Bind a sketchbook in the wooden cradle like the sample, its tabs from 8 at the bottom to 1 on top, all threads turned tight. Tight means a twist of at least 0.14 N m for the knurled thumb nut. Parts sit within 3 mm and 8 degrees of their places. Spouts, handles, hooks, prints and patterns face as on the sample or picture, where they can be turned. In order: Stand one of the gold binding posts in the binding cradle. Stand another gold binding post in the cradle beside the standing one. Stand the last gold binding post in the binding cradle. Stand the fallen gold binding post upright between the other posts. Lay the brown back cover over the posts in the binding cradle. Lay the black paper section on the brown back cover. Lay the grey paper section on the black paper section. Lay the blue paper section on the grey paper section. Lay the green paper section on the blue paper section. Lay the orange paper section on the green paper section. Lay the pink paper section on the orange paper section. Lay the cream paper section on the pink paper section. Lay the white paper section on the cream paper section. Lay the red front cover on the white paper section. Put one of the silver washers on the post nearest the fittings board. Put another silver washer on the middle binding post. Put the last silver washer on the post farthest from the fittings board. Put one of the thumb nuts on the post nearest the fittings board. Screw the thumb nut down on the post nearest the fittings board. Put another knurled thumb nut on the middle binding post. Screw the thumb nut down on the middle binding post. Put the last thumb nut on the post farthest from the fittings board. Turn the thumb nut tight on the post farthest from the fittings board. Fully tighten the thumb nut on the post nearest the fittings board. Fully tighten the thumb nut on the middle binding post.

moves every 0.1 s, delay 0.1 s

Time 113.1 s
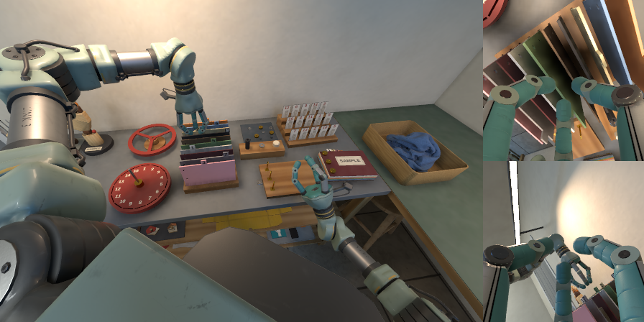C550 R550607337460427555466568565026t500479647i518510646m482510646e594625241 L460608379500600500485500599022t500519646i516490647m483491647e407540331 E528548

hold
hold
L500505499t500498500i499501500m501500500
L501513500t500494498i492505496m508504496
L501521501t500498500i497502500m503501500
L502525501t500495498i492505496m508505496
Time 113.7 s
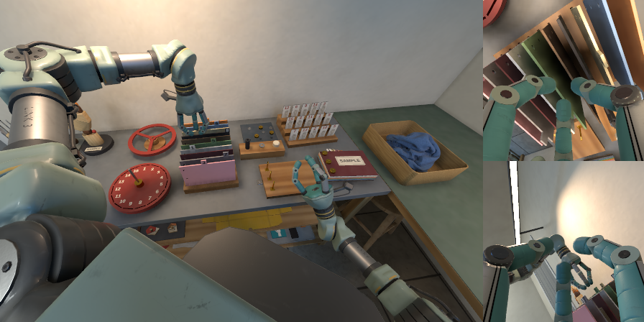C550 R550607337460427555466568565026t500479647i518510646m482510646e594625241 L460611379500600500485500599015t500516646i513493645m487492645e408542332 E528548

L501524500500499500500t500488494i485509491m515509491
L501520499t500499500i498501499m502501499
L500515499t500496498i494503497m505503497
L501510499t500505503i504497504m495496504
L500506498t500505503i507496504m494496504
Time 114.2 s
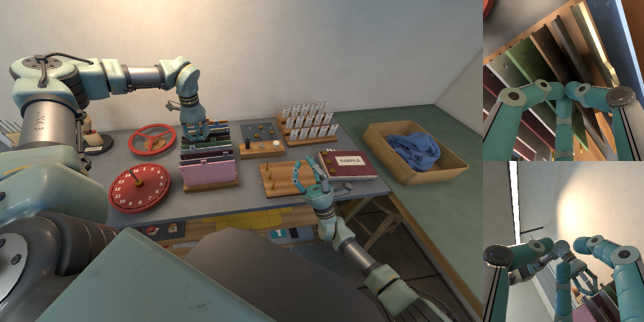C550 R550607337460427555466568565026t500479647i518510646m482510646e594625241 L460620380500600500484500599001t500511644i506496643m493496642e409546333 E528548

Lt500506504i509495505m493496505
R500499499 L500501499
Lt500501501i502499501m498499501
Lt500499500
Lt500499499i499501499m500500499
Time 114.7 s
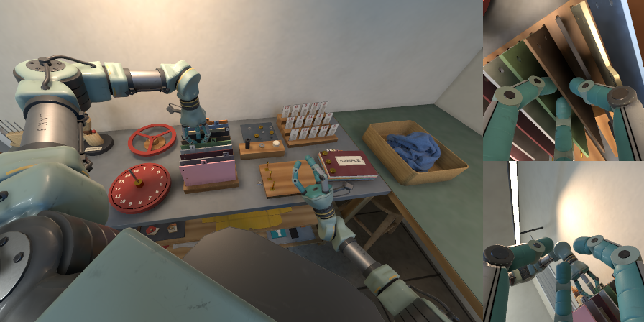C550 R550607337460427556466568565026t500479647i518510646m482510646e594625241 L460622380500600500484500599017t500517647i514492647m486492647e409546333 E528548

Lt500493499i494503499m505503499
Lm505503500
hold
Lt500497500i495503500m504503500
Lt500500499i500501500m505503500
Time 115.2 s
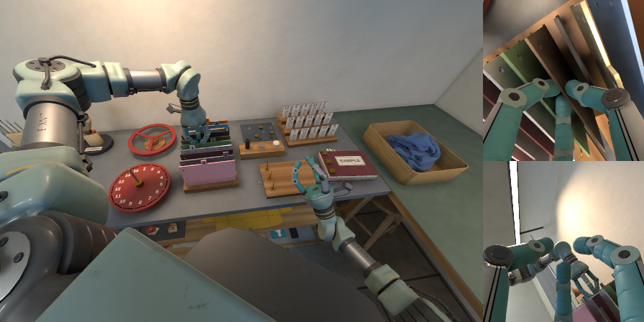C550 R550607337460427555466568565026t500479647i518510646m482510646e594625241 L460622380500600500484500599007t500511647i510494647m490494647e409546333 E528548

Lm506504499
Lt500497499i498502499m502502499
Lt500486493i484509490m514509489
Lt500476486i472516478m525515477
Lt500471479i467520468m533520467
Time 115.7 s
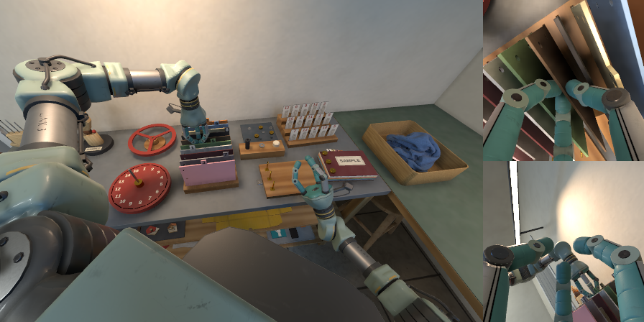C550 R550607337460427555466568565026t500479647i518510646m482510646e594625241 L460622380500600500484500599002t500511647i507495646m494496647e409546333 E528548

Lt500472481m531519470
Li469519470m531519470
hold
hold
L500492499
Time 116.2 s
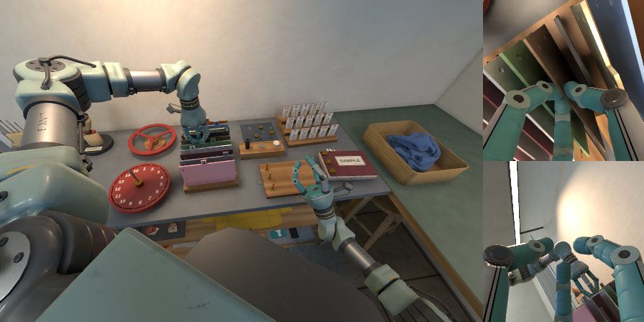C550 R550607337460427555466568565026t500479647i518510646m482510646e594625241 L460622380500600500484500599000t500508646i505496645m495496645e409546333 E528548

L500485499
L500473499
L501462498
L501450498
L501442498
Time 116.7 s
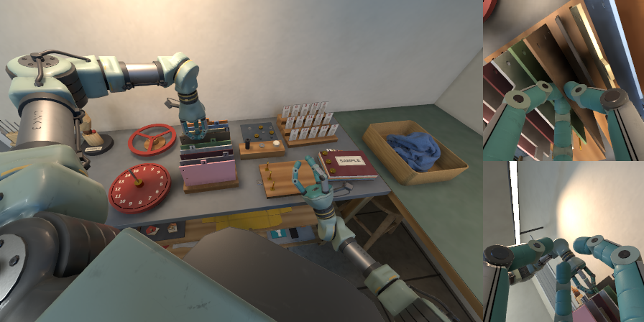C550 R550607337460427555466568565026t500479647i518510646m482510646e594625241 L460613380500600500484500599000t500508646i505496645m495496645e408542332 E528548

L500438498
L501437499e507469497
L505437499
L511438499
L520441499499500501500
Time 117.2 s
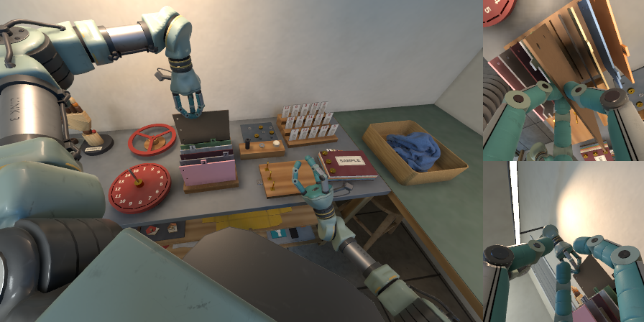C550 R550607337460427555466568565026t500479647i518510646m482510646e594625241 L461588380501600500484500599000t500508646i505496645m495496645e410529331 E528548

L528446498498500500500
L536457494494498500500
L541470488490497499500
L545485480485495498500
L546497474482494497500
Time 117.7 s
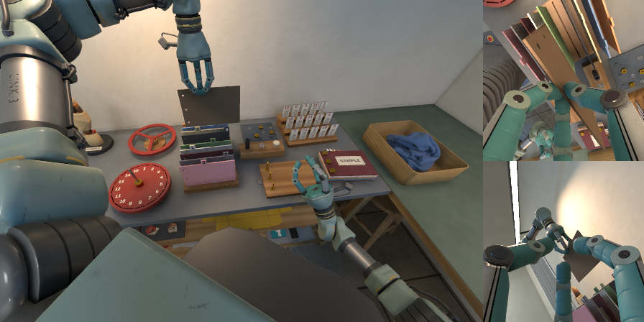C550 R550607337460427555466568565026t500479647i518510646m482510646e594625241 L474569378501600492482508598000t500508646i505496645m495496645e425519334 E528548

L547504471480493496500
L547507469478492496500
L547508468478492496500
L547509468478492496500
L547509468478492496500
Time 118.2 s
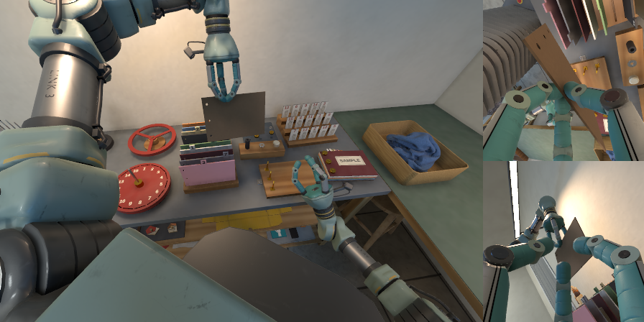C550 R550607337460427555466568565026t500479647i518510646m482510646e594625241 L492571366507594466474534590000t500508646i505496645m495496645e436522338 E528548

L546509468478492496500
L542508471479493497500
L538507474482494497500
L529505479486495497500
L520503485490496498500
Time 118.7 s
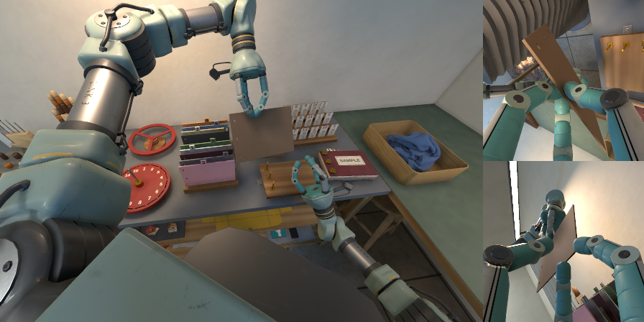C550 R550607337460427556466568565026t500479647i518510646m482510646e594625241 L512575353517577439467563570000t500508646i505496645m495496645e448533343 E528548

L510501491
L504499495
L501499497
hold
hold
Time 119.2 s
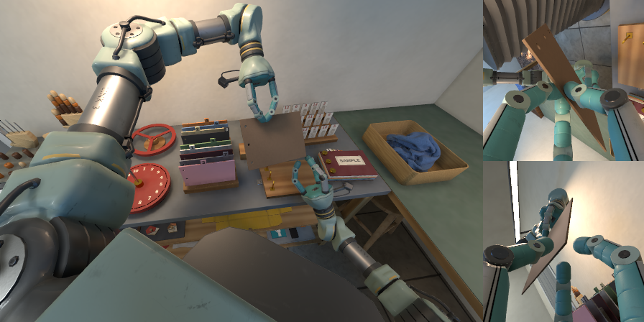C550 R550607337460427555466568565026t500479647i518510646m482510646e594625241 L516575350519573434466568565000t500508646i505496645m495496645e449535344 E528548

hold
hold
L500499498
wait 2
R495494503501500501500t500505500i496498500m504498500
R491489507501500502500
R489485510t500505500i496498500m504498500
R491485509t500505500i496497500m504497500
R494489506t500505500i496497500m504497500
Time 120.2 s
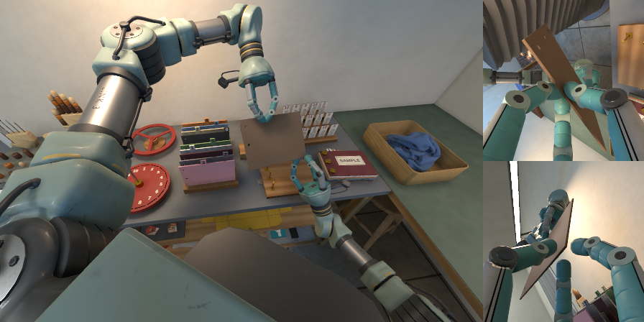C550 R547604339461426555465567566018t500484647i515509647m485509647e592625243 L516576350519573434466568565000t500508646i505496645m495496645e449535344 E528548

R497493503t500505500i496497500m504497500
Rt500505500i495498500m505498500
Rt500505500i495498500m505498500
Rt500500499i495497500m501500500
Rt500499499i495496499
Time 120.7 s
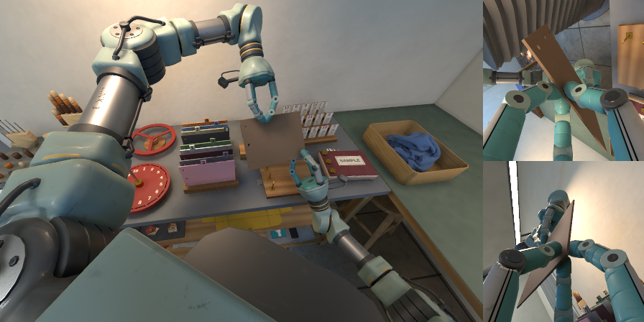C550 R546602341461426555465567566006t500490647i510506647m490506647e591624245 L516576350519573434466568565000t500508646i505496645m495496645e449535344 E528548

Rt500503499i498498499m502498499
Rt500514494i486491490m515490491
Rt500524486i475484478m527484479
Rt500530479i467480467m533480469
Ri469480469m531481470 L500499497t500486492i483511487m517511487
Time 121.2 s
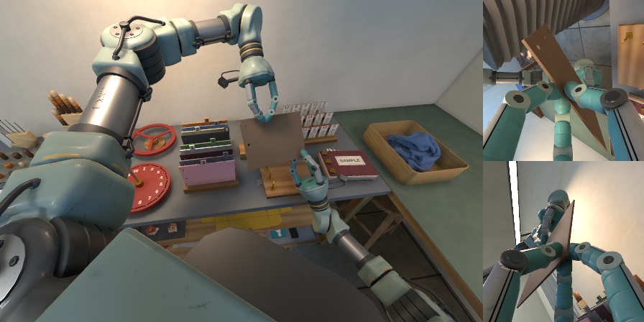C550 R546602341461426555465567566000t500492646i505505646m494505646e591624245 L516576350520573434466568565000t500508646i505496645m495496645e449535344 E528548

R501499497m530481471 L500500497t500499500i499500500m501500500
R501500496 L500499498t500501500i501499500m499499500
R501501496 L499496500t500502500i502499500m498499500
R503503497498501500500 L496493504501500500500t500503499i503499499m497499499
R506506498496501499500 L492491510503501500500t500508499i507497499m493496499
R511511499491502497500 L484494517506502501500t500509499i508497500m492496500
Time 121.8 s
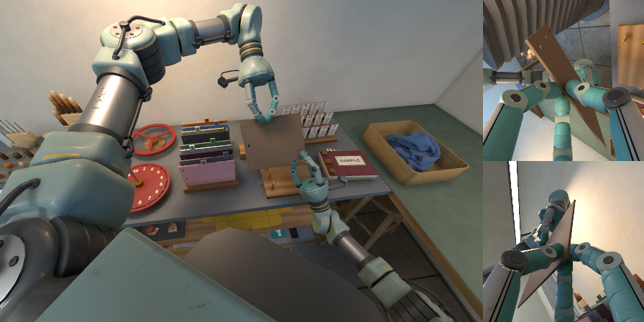C550 R546603340462427556465568565000t500492646i505505645m495505645e592625244 L515575351520573435466567566006t500513646i508494645m492494646e449534344 E528548

R517516501486504494500 L474500522510504502500t500506500i507497501m493497501
R522522503481505492500 L464509526515505502500t500502501
R525525503479506491500 L456518528519507503500i502499501
R526526503478506491500 L451523529522508503500
R526526504478506491500 L448526530523508504500m499500500
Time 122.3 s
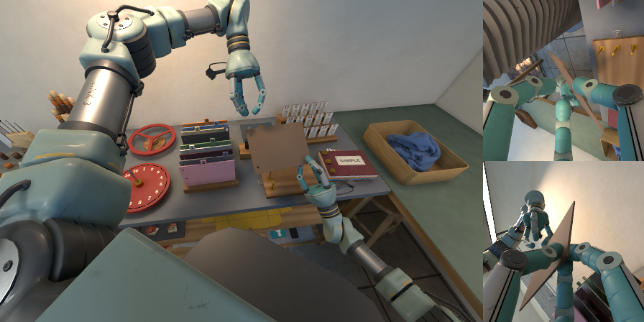C550 R553611342460443571475582552000t500492646i505505646m495505645e600623237 L504577361515583446469556577021t500520646i515491646m484491646e444531343 E528548

R526526504477506491500 L447526531523508504500i501500500
R526526505477506491500 L447527531523508504500
R526526504477506491500 L448527530523508504500
R526526505478506491500 L449527530523508504500
R523526504480505492500 L453529527521507504500
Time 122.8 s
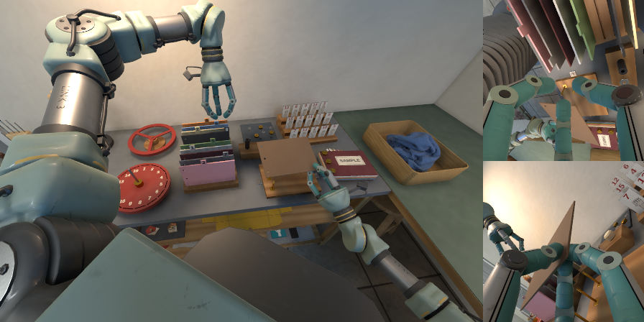C550 R565625345462478590491598520000t500492646i505505646m495505645e611618228 L479591377505597478478522595022t500519647i516490646m484491646e425533339 E528548

R519527503484504493500 L460531523518506503500
R512525501488503495500 L471533516513505502500
R507520500 L482533510508503501500
R503512500 L491529504
L497522501
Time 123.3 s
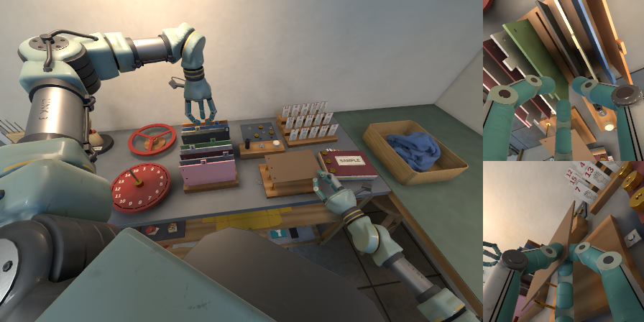C550 R572636347466499594500600501000t500492646i505505646m495505645e612617226 L465605386500600499485502599022t500519647i516490646m484491646e416540336 E528548

L499513499501500500500
R500499498 L500506498
hold
hold
hold
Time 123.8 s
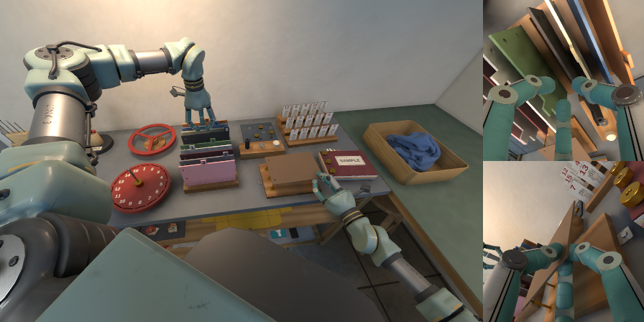C550 R572637347466500594500600501000t500492646i505505646m495505645e612618226 L465610386500600500485500599022t500519647i516490646m484491646e415542336 E528548

hold
hold
L501498499
L501497499
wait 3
R499501499501499503500 L500505499t500496500i497502500m503502500
R498504499501499506500 L500511500t500494498i493504497m507504497
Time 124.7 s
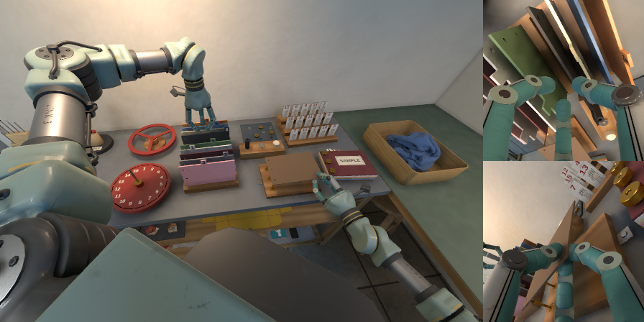C550 R572637347466500594500600500000t500492646i505505646m495505645e612618226 L465610386500600500485500599022t500519647i516490646m484491646e415542336 E528548

R498506500 L500519501501500501500t500497500i498501500m502501500
R499506499 L501521501t500493497i492505496m508505496e507507504
R499506499 L500521500t500487494i485509491m515509491
R500507498 L500517499t500499500i499501500m502501500
R500508498 L500513498t500505503i506497504m494496504
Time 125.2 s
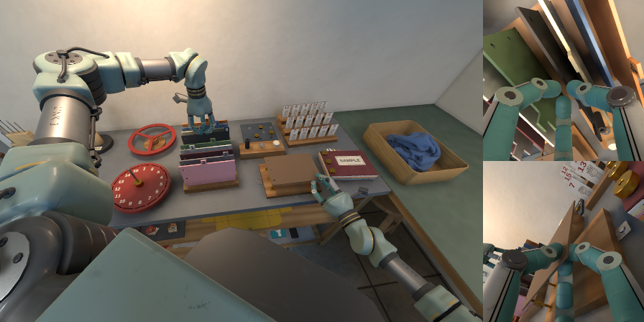C550 R571640347465497594495600501000t500492646i505505646m495505645e612617228 L465617387500600500485500599002t500510644i508496643m492496643e417544337 E528548

R500508499 L500510498i507495505
R500509500 Lt500504502i506495504m491494506
R500509500 Li502498501
Lm498499501
R500501498
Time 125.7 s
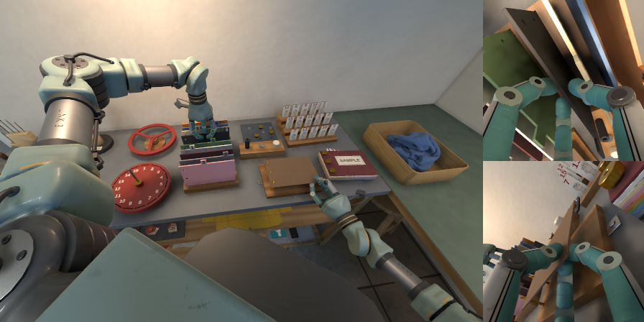C550 R571644347465497594495600501000t500492646i505505646m495505645e611617230 L465622388500600500485500599015t500515647i513492647m486492647e417546338 E528548

Lm501501499
hold
R500499499
hold
R500499499500500499500 Lt500494500i496503500m504502500
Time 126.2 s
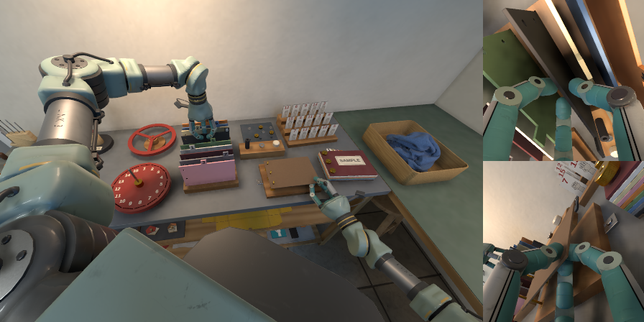C550 R571645347465497594495600501000t500492646i505505646m495505645e610618230 L465622387500600500485500599015t500515647i513492647m487492647e417546338 E528548

R500499499501500496500
R500499499501500492500 Lt500494500i496503500m504502500
R499499498501500490500 Lt500499500i495503500m505503500
R499499498501500490500 Lt500500499i495503499m500500499
R499500498501500492500 Li494504499
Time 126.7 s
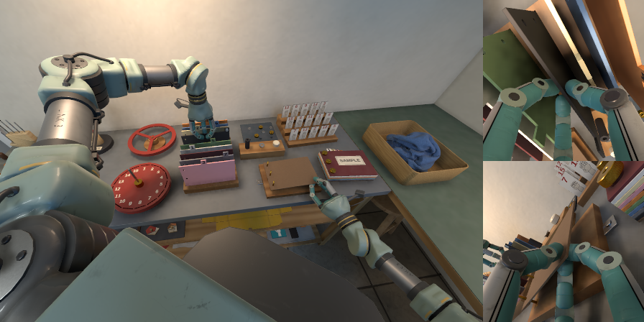C550 R571645347465499594503600502000t500492646i505505646m495505645e610618230 L465622387500600500485500599008t500511648i510494647m490494647e417546337 E528548

R499500499501500494500 Lt500494497i495503497m505503497
Lt500483491i482511487m519511488
Lt500473484i472517475m530518477
Lt500470479i468520468m532520471
Rt500527481 Lt500471480i469519469
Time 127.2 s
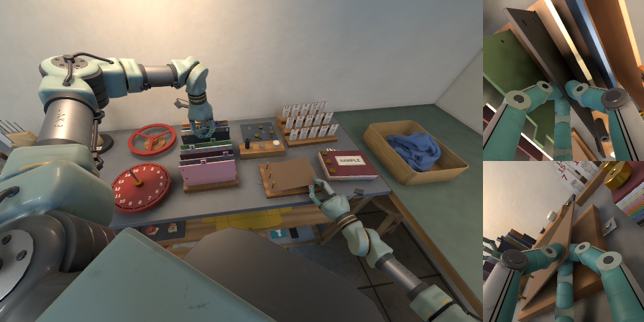C550 R571646347465501594511599503000t500492646i505505646m495505645e610618229 L465622387500600500485500599000t500509646i505495646m495495645e417546337 E528548

Rm530480470
hold
hold
R501498498497500499500t500518489i480487484m520487484 L500493499
R502498498493500497500t500503499i496498498m504498498 L500486499
R506498496489500496500t500499500i501500500m499501500 L500473499
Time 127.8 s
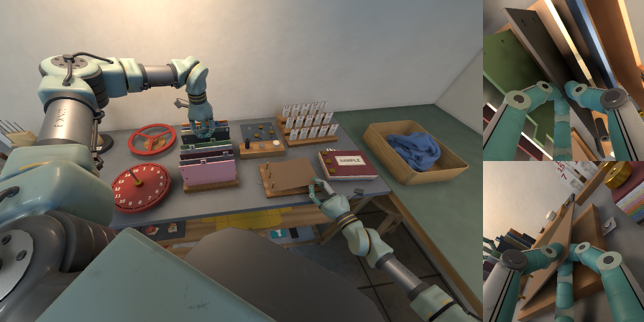C550 R571646347465503593512599501000t500492646i505505646m495505645e610618229 L465621387500600500485500599000t500509646i505495646m495495645e417546337 E528548

R510498493487500495500t500498500i502501500m498501500 L501461498
R518499489490500496500t500497499i503501499m497501499 L501450498
R524500486t500494499i506502499m495502499 L501442498
R522496488500499500500t500488500i512505500m490504501 L501438498
R514489492504498503500t500491500i510504501 L501436498
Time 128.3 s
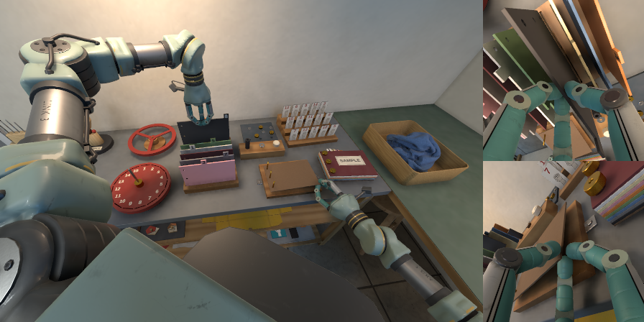C550 R577647344465518592517598488010t500486646i510507645m490508645e615615225 L465603387500600501485499599000t500509646i505495646m495495645e416539336 E528548

R508477495509497505500 L505437499
R504469494513496508500t500499500m497501500e510486504 L510438499
R498466493517495509500e504494503 L520441499499499500500
R490469492519495510500m499500500e497502504 L528446497497499500500
R481472492520495511500e490510507 L536457491494498499500
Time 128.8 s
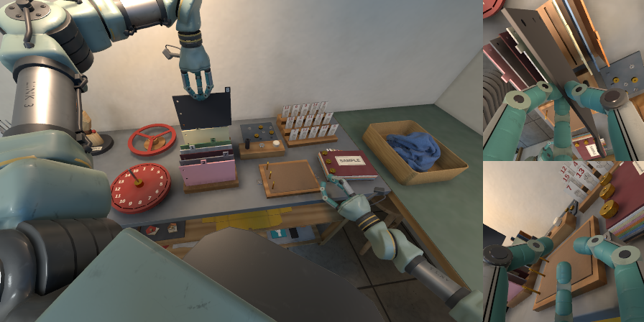C550 R580636341460500592508600504026t500479646i518511646m482511646e621608225 L469578387500600500484500599000t500509646i505495646m495495645e420526335 E528548

R476475492520494511500e484515509 L541470485490497498500
R473477492520494511500e480518510 L545486477486495498500
R471477492520494511500 L546497471482494497500
R471478492520495511500 L547505466479493497500
R472478492520495511500 L547508464478492496500
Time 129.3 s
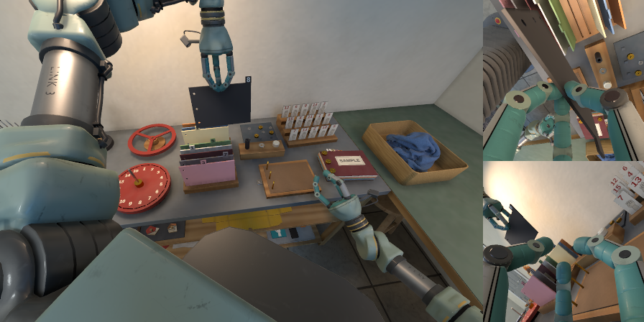C550 R568625338455464582489593535027t500479646i518511646m482511647e613615229 L489570378504598479478521595000t500509646i505495646m495495645e439520338 E528548

R472477492521495511500 L547509463478492496500
R472478492521494511500 L547509463478492496500
R472477493520494511500 L547509463478493496500
R473477495519495511500 L546510463478493496500
R475476499515496509500 L543509466479493496500
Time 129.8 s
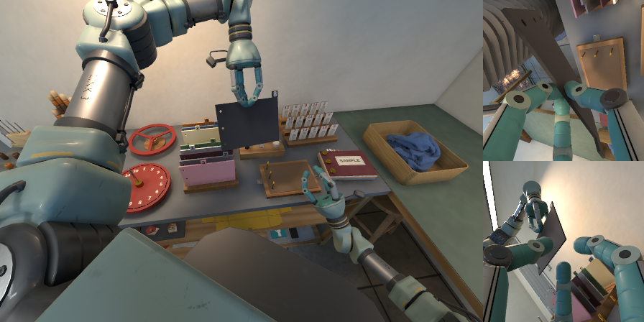C550 R556615335458435563472576558027t500479646i518511646m482511647e601622237 L509574362512586450470552580000t500509646i505495646m495495645e451528342 E528548

R478476503511497506500 L538508469481493497500
R484479506507498503500 L529505476486495498500
R490484506 L520503482490497498500
R495491503 L511501489495498499500
hold
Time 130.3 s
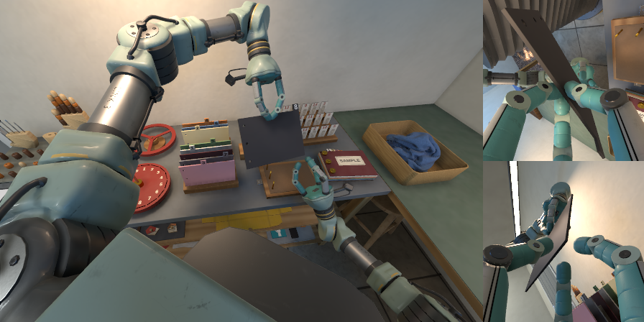C550 R550607337460427555466568565027t500479646i518511646m482511647e595623243 L521576352519573435467567566000t500509646i505495646m495495645e456535344 E528548

R499497499
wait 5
L499499498
hold
hold
hold
R496493502500501501500t500504500i497498500m504498500
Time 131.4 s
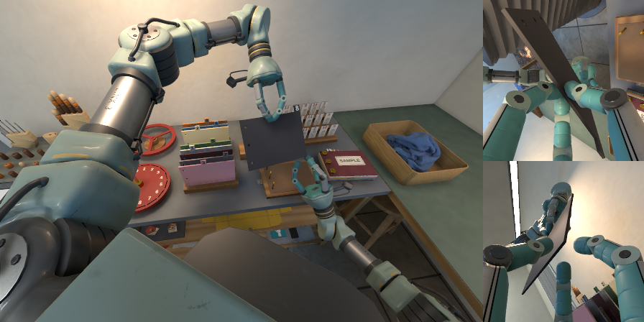C550 R549607337460427555466568565027t500479646i518511646m482511647e595623243 L521576352519573435466568566000t500509646i505495646m495495645e456536344 E528548

R493488506i496498500m504497500
R491484508500501501500t500504500m504497500
R492485508500501501500t500504500i496498500m505497500
R495489506t500504500i496498500m505497500
R497493503t500504500i496497500m505497500
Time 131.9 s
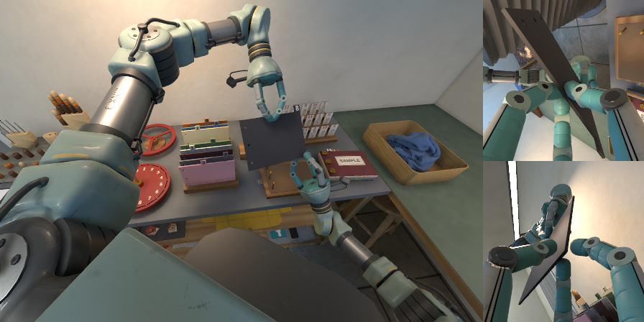C550 R547603340461426556466567566016t500484646i514509646m487507647e594623245 L521577352519573435466568566000t500509646i505495646m495495645e456536344 E528548

Rt500504500i496497500m505497500
Rt500504500i496497500m505497500
Rt500504500i496498500m505497499
Rt500499500i495497500m505497499
Rt500506497i493496496m508495495
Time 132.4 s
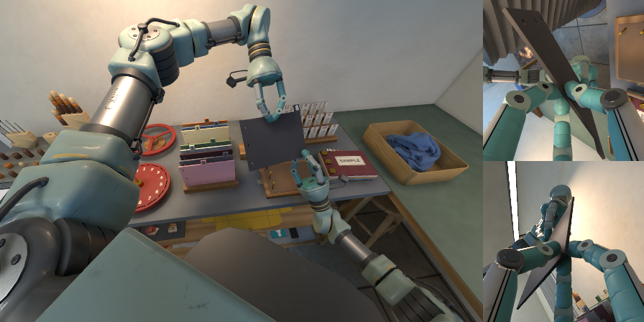C550 R546602341462426556466567566005t500488647i509505647m493505647e593622246 L521576352519573435466568566000t500509646i505495646m495495645e456536344 E528548

Rt500517490i481488486m520487485 L500499497
Rt500527482i471483473m529482472
Rt500529480i469482470m531481469
Rm532481469 Lt500485492i483511487m517511488
R500500498t500527482 L500499497t500501500i499500500m501500500
R501500497 L500498498t500501500i501499500m499499500
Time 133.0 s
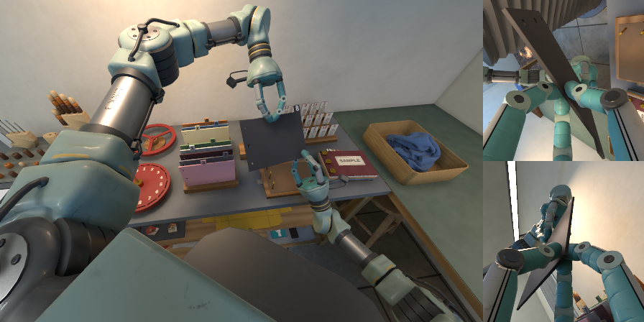C550 R546602341461426556466567566000t500490645i506504645m496504645e593622246 L521577352519573435466568566000t500510646i505495646m495495645e456536344 E528548

R501501496 L499496500t500502500i502499500m498499500
R503503496498500499500 L496494503501500500500t500502499i502499499m497499499
R505506497496501498500 L491491506502501500500t500507499i507496499m493497500
R510510499491502497500 L483494507506502501500t500508499i508496500m492497501
R516516502486504495500 L473500506510503501500t500505500
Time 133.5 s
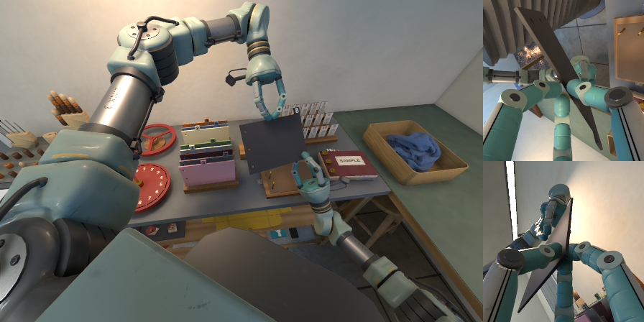C550 R547604340461429558467570564000t500490645i506504645m496504645e596622243 L520575354519574435467567567011t500516646i510493646m490493645e455534344 E528548

R522522503482505493500t500526482 L462509502515505502500m496498501
R524525504479506492500 L454517498519507503500m497499501
R525526504478506492500 L449522496522508504500i501500500
R525526504477506492500 L447525494523508504500
R526527504477506492500 L446525494523508504500
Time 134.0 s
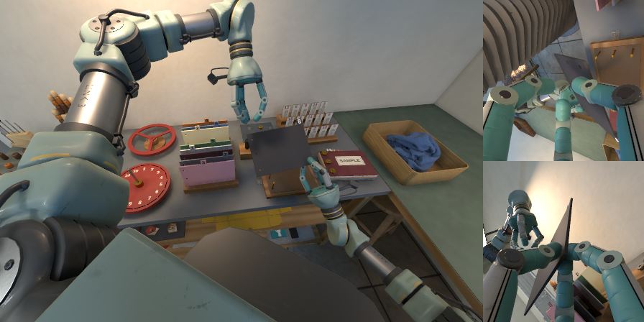C550 R555613343460449576478586546000t500490645i506504645m496504645e604620236 L504580355512586451470550581022t500519646i516490646m484490647e440532342 E528548

R526526504477507492500 L446526494522508503500
R526526505478507492500 L446526495522508503500
R525527505478506492500 L447527494522507503500
R522527504480505493500 L451528494520507504500
R518527503484504494500 L459530495518506503500
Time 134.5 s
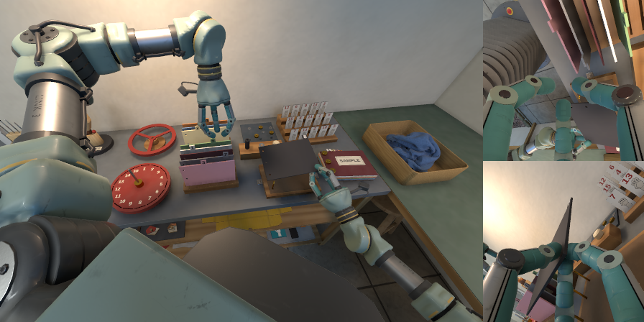C550 R566626346464481591492598517000t500490645i506504645m496505645e612617229 L481592355504598481479519596022t500519646i516490646m484490647e415535335 E528548

R512524501489503496500 L470532496513505503500
R507520500494502498500 L482533497508503501500
R503512500 L491529498504501501500
L496523498
R500501499 L499513498
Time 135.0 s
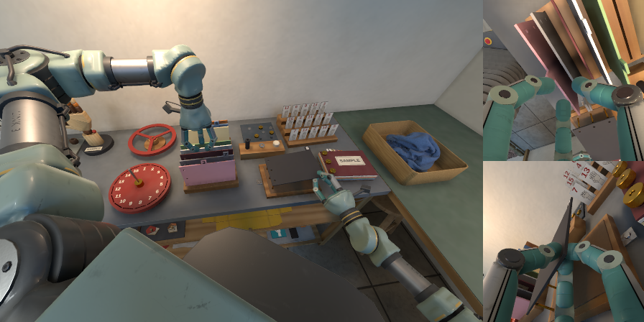C550 R572637347467498594498600501000t500490645i506504645m496505645e612617227 L469606355501600499485501599022t500519646i516490646m484490647e403542329 E528548

L500506498
hold
hold
hold
hold
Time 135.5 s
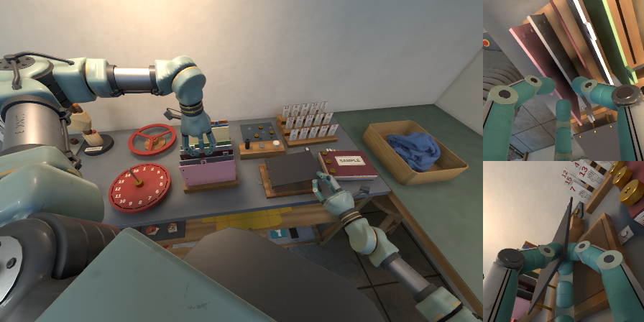C550 R572638347467498594498600501000t500490645i506504645m496505645e612617227 L468610354500600500484500599022t500519646i516490646m484490647e403543329 E528548

hold
L501498499
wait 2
R499500498499500506500 L500504499t500498499i498502499m503502498
R498503498497501511500 L500510498t500495498i494504497m508505496
R498505498497501511500 L500518498t500499500i498502499m503502499e504503503
R499506498 L500521498t500495498i494504497m506504497e503507503
R500506499 L500521498t500492497i490506495m509505495e503508503
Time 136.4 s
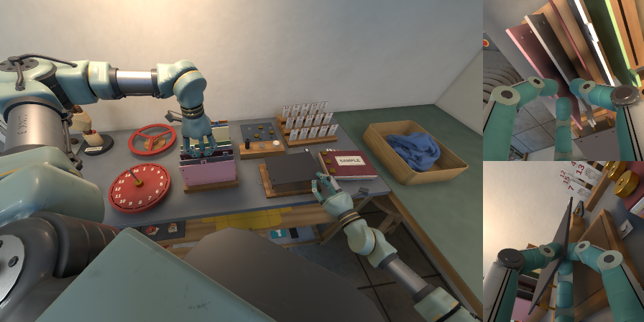C550 R571639347468498595488599498000t500490645i506503645m496505645e611618228 L468614354500600500484500599014t500516645i513493645m488493645e403545330 E528548

R500507499 L500518498t500500501i501500501m499500501e503508503
R500508499 L500513499t500504503i506497504m494496504
R500508498 L500509498t500506503
R500508499 L499508498m489493507
R500509499 Lm487491508
